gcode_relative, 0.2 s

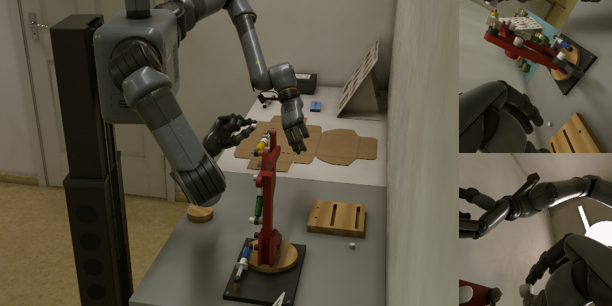R 332 -2 328, 84 -31 44, 4 86 52, 2, tips 16 33 123, 25 60 125, 6 44 66, -13 42 58. L 479 113 222, 41 -8 -91, 11 99 -4, 30, tips 17 -23 123, 26 -70 125, 6 -70 124, -13 -40 66. Base. Camera 370 -1486 907, -6 91 -41, 100 6 -1

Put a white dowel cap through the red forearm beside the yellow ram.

T1 G91 G1 X7.1 Y-4.3 Z-11.6 A-0.8 B-3.1 C-0.9 S0.0
T2 G91 G1 X0.0 Y0.0 Z0.0 A0.0 B0.0 C0.0 S30.1
